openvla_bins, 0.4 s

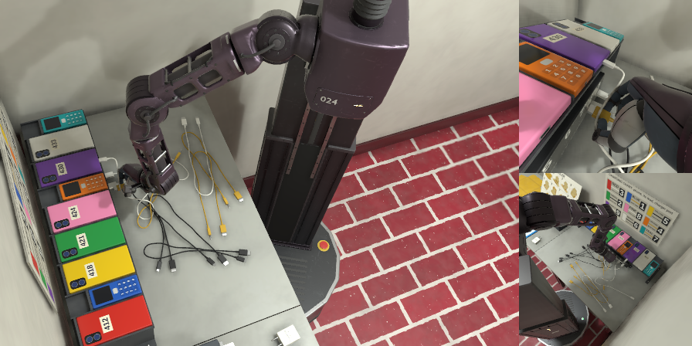R -376 41 1565, -50 59 64, -39 -81 44, 6, tips 15 26 90, 16 51 91, 5 38 53, -8 36 47, -18 35 43. Base. Camera 1450, 12 -52 -84

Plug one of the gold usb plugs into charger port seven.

127 132 135 128 128 128 0 128 128 128 128 128 128 128 128 128 128 128 128 128 128 128 128 128 128
